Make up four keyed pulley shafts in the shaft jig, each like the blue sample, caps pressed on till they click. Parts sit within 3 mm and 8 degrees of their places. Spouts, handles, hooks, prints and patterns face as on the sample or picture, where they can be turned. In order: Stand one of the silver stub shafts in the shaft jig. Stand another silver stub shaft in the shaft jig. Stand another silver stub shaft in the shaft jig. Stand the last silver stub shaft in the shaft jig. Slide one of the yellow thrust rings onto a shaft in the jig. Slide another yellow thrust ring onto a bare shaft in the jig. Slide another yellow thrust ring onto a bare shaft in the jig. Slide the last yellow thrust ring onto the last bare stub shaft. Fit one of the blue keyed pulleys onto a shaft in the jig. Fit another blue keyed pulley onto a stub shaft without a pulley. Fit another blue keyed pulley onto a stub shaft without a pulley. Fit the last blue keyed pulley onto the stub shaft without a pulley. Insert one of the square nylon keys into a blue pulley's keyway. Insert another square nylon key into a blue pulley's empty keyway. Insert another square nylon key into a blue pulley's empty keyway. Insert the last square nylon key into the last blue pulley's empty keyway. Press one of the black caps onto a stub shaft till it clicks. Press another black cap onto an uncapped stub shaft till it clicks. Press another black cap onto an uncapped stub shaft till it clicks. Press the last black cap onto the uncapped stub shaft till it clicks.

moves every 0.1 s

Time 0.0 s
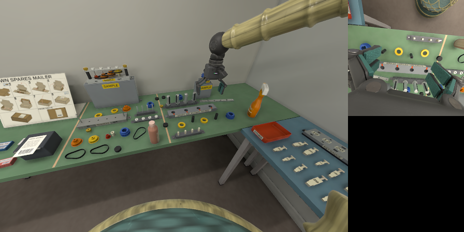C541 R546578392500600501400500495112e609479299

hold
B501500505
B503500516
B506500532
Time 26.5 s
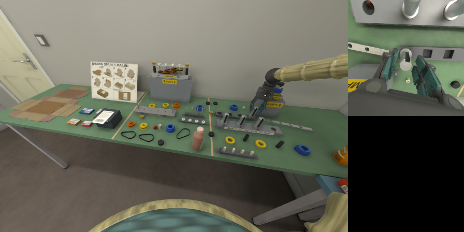C541 R642621413500600501410499544044e643513303

R499500500500500499478
hold
R499499500500500500500
hold
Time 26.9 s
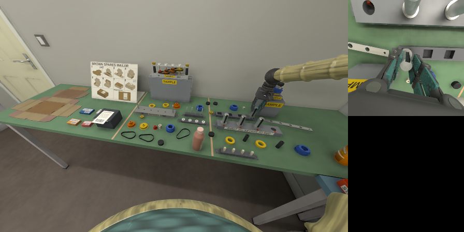C541 R642621413500600501410500544027e643514303

R499497499
R499488499
R499477499
R500471498
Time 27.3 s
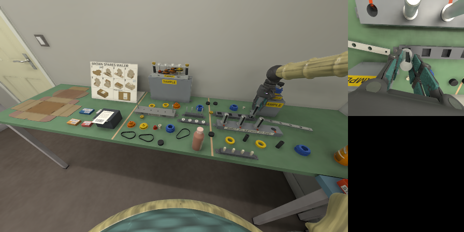C541 R642615413500600501410499544027e643512301

R502472494500499500500e503492488
R509480482500496500500e512495477
R516488469500493500500e520498467
R522492459500491500500e525501458
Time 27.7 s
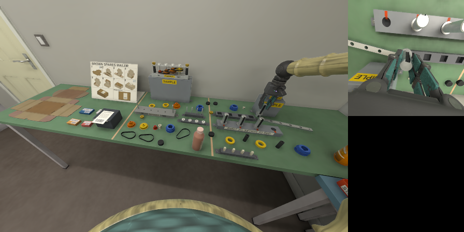C541 R647609403500600502407499537027e648509292

R523493455500490500500e526503454
R523495455500490500500e525505454
R522497457499491500500e522507456
R518500464499492500500e517508465
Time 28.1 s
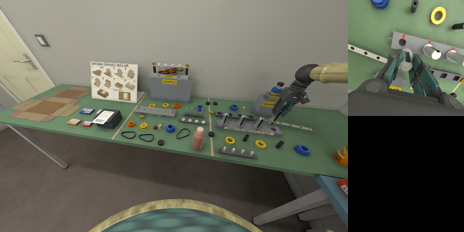C541 R656608386500600502403499525027e659512271

R513503473499494500500e512508475
R507507486e507506488
R501510495e503504499
R498506500
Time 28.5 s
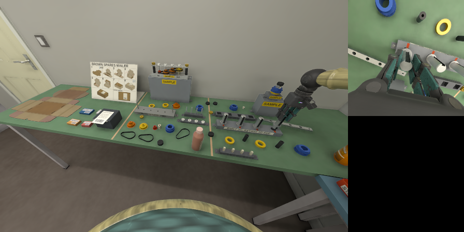C541 R659612379499600501402499519027e661514264

R497500500
hold
hold
hold
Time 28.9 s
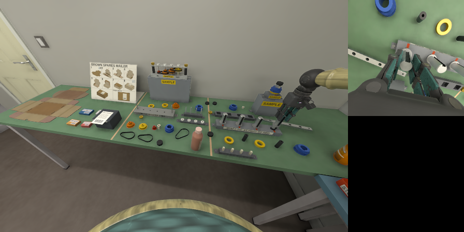C541 R658612379500600501402499519027e659514265

hold
R497498500
R497498500
hold
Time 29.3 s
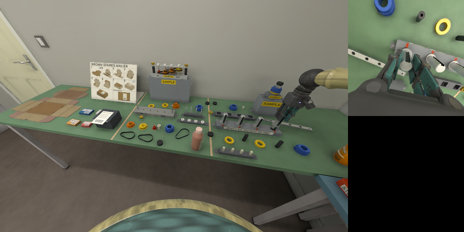C541 R658612379500600501402500519027e660513265

hold
R500499499
hold
R501500500
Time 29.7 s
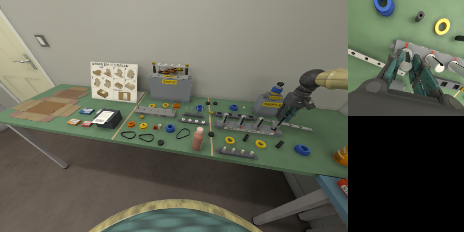C541 R659612379500600501402500520027e662514265

R501502501
R501504501
R500505500
R499503499
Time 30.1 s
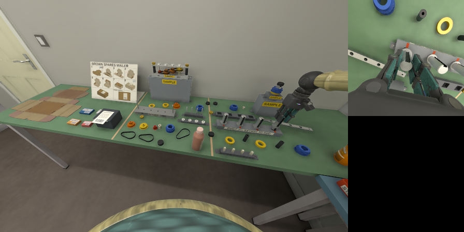C541 R660614380500600501402499520027e662515266

R498502499
R497502499
R497503500
R497503500
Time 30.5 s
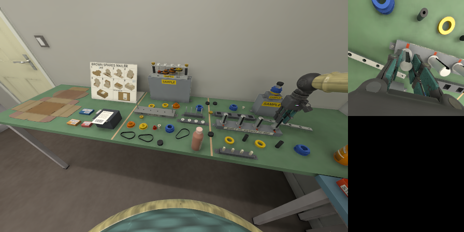C541 R659617380500600501402499519027e660515267

R498503499
R498503499e504507500
R498503499e504508500
R499502500
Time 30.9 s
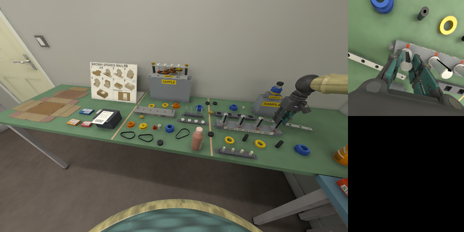C541 R658619379500600501402500519027e661516267

hold
hold
hold
R499498499
R499495499
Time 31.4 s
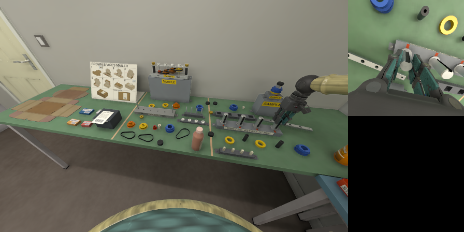C541 R659619379500600501402500519027e661516267

R499488499
R499482500
R498482500
R498486500e501499497
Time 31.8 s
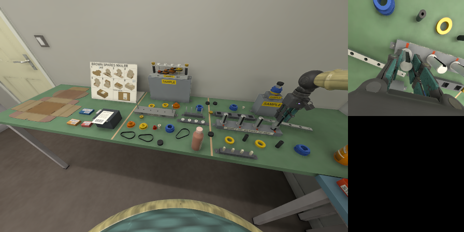C541 R659613379500600501402499520027e660514266

R499492499e502502498
R499497499e502503499
hold
hold
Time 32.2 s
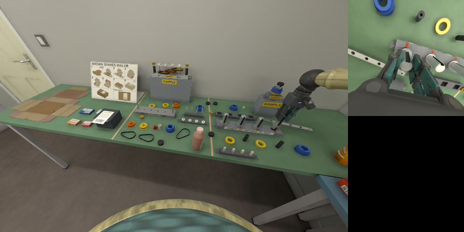C541 R660612379500600501402500520027e662514265

hold
hold
R501499499
R502499499
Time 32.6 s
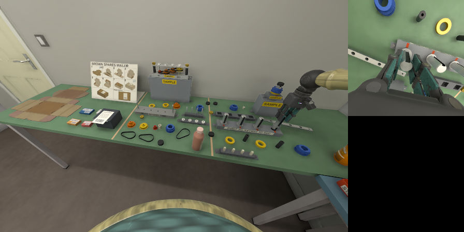C541 R660612379500600501402499520027e662515265

hold
hold
hold
hold
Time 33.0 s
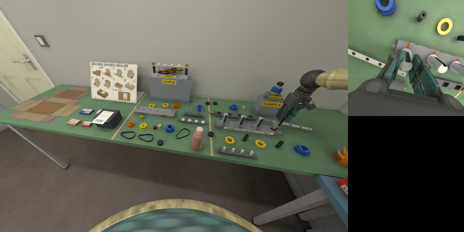C541 R660613379500600501402499520027e661515265

R498499499501500500500
R499501499502500501500
R499503499502500501500
R499503499
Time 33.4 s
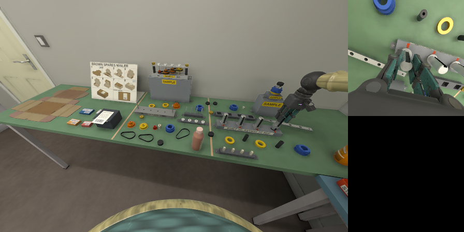C541 R660614379498600503402498520027e662516264

R499503500
R499504500
R499504499
R500505499
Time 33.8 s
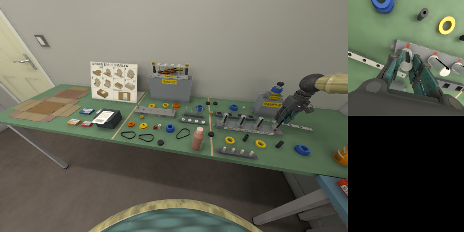C541 R660617379499600503402498520027e663516264

R500504500
R500504500
R500504500e503505500
R500502499
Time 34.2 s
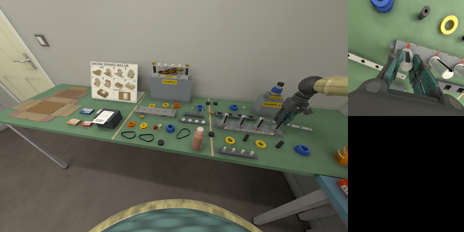C541 R661619379499600503402498519027e664518265

hold
R499499499
hold
hold
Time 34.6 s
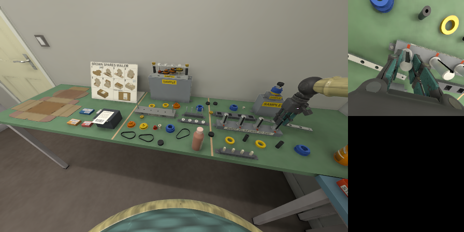C541 R661620379498600503402498519027e664519265

R499500500
R499503500500500499517
R499503500
hold
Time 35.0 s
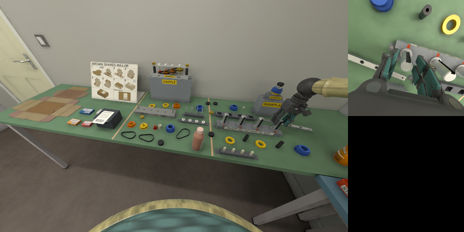C541 R661621379499600503402498519044e665519266

hold
R500498499
R499489499
R496480499
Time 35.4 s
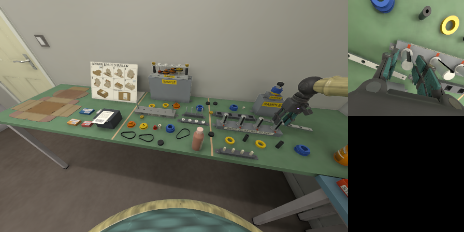C541 R661618379499600503402498520044e664518265

R488480498e497492494
R477485495500500500526e497492495
R462490492e494488496
R452494489e491485499
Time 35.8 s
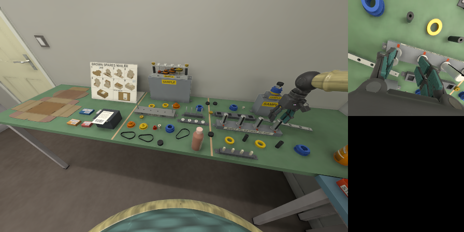C541 R651613377499600503402498520058e661513263

R447499487499499500500e490485502
R446501487e490486505
R447505488499500500500e490488507
R448506488e489488509
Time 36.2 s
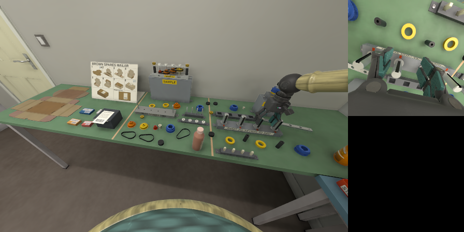C541 R626613371500600502402500519070e657505265

R449507488e487487511
R449509487e485486514
R447508488500500500500e483486517
R448510488499500500500e482488520
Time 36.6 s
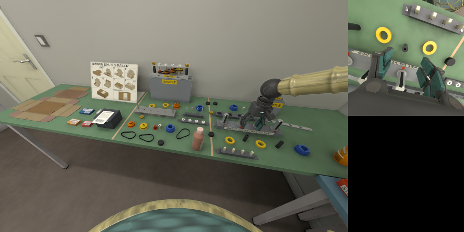C541 R604617366501600502402500519070e649498271

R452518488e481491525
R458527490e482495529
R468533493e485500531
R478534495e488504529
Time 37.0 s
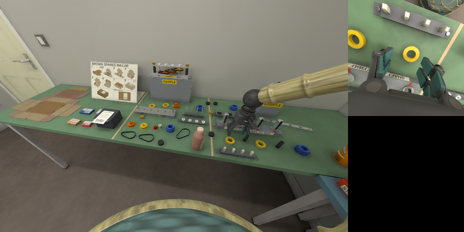C541 R587629362500600501402500519070e641495284

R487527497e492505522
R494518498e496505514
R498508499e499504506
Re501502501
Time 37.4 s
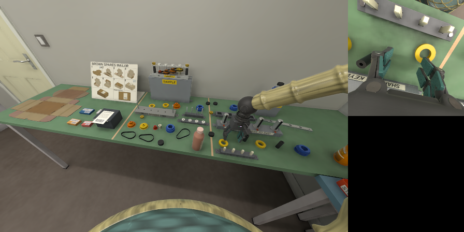C541 R585636361500600501402500519070e638496291

R500500500
hold
R498500499
R492500497
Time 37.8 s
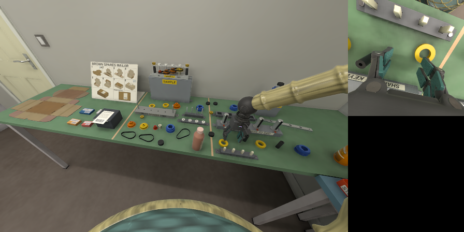C541 R584636361499600501402499519070e638497291

R485500494e491496506
R478500491e488494508
R476499490e486493509
R480499492e488494507
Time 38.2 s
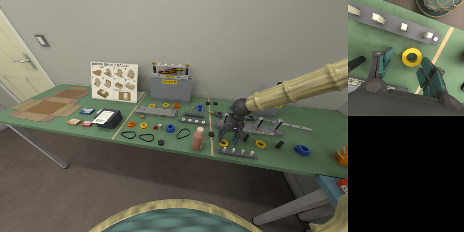C541 R577636358500600501402500519070e633494294

R487500495e493497505
R494500497
R498500499
hold
hold
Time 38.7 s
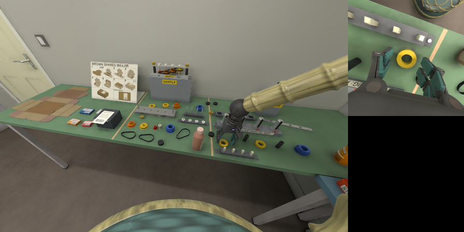C541 R573637357500600501402499519070e631493295

hold
hold
R499499501
hold
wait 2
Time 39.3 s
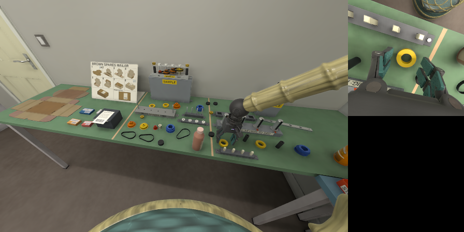C541 R573636357500600501402499519070e631493295

R499506500
R498511500
R499512500
R500509500
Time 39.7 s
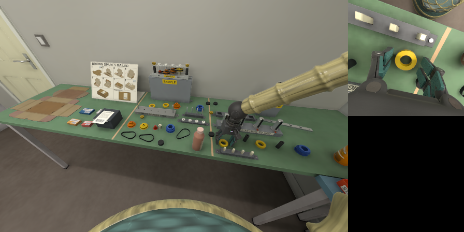C541 R573641357500600501402499519070e629493298

R500505500
R499502500
R499501500
hold
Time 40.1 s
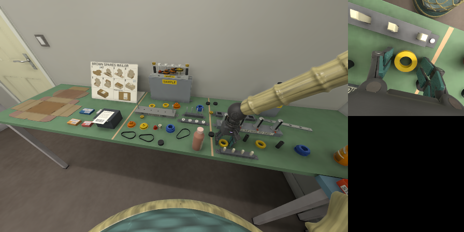C541 R573642357500600501402499519070e628494300

hold
R500499500500500500476
hold
hold
hold
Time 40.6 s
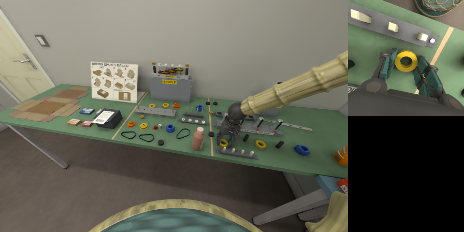C541 R573642357499600501402499519051e629494300

hold
hold
R500494500e504501495
R501484501e507498488
R507474506e512496480
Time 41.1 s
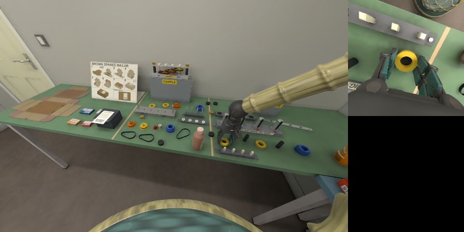C541 R573637358500600501402499519051e630494297

R516466514e517498474
R523463521e519502474
R528463526e518504478
R532466529e515505483
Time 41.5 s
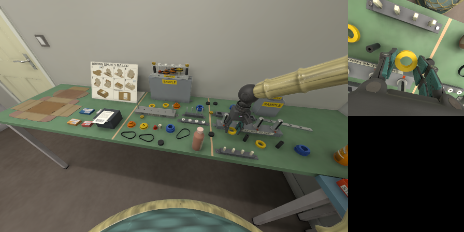C541 R584621367499600501402499519051e638494286

R534471531e512507489
R536477533e510509496
R539482535e508510502
R537487533e506510505
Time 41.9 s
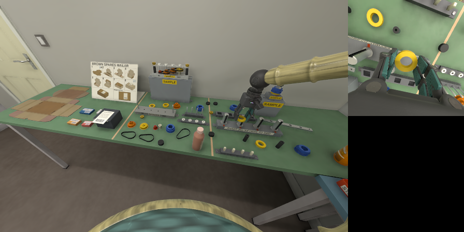C541 R599612380499600501402499519051e644498283

R532492528e504509507
R522498520e502507507
R511505510e500505507
R503508503e500503505
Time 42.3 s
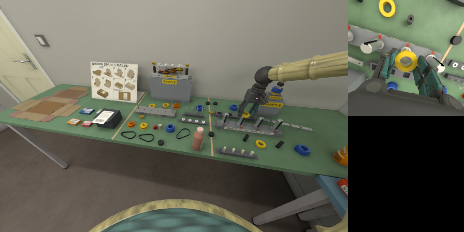C541 R609612389499600501402499519051e645501286

Re500501502
hold
hold
hold
R499500500
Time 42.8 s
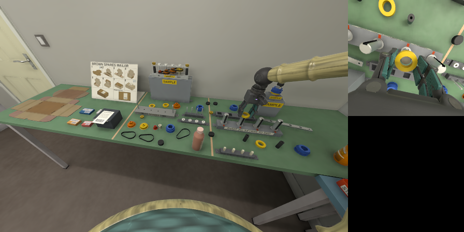C541 R609612389500600501402499519051e645502287

R499501501
R499503501
R499505501
R500505500
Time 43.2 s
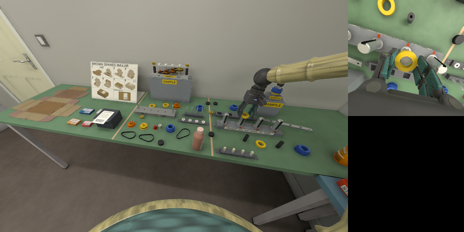C541 R609614389500600501402499519051e645502288

R500505500
R499505499
R499504500
hold
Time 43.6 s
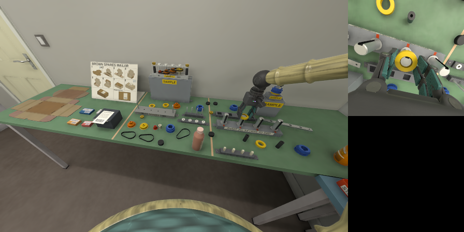C541 R609616389500600501402499519051e645503288

hold
R499501500
R499509500e501505504
R500519500e502508507
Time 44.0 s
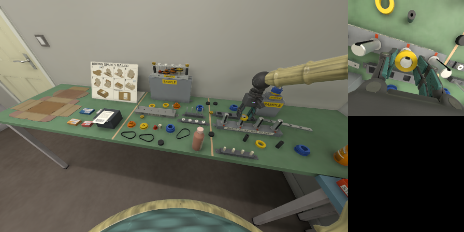C541 R609619390500600501402500519051e645503289

R500527500e501510511
R499530499e500510513
R499525499e500508510
R500517500e500506507
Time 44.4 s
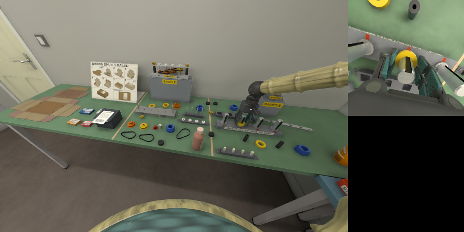C541 R609630389500600501402499519051e645507294

R500508500e500504504
R499503499500500500519e500502502
R499501499e500500501
Re500500501
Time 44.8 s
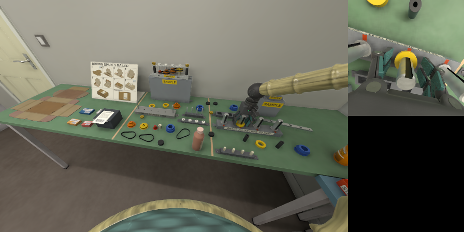C541 R609632389500600501402499519070e645508295

hold
R500497500
R500488500
R499476500e500493490
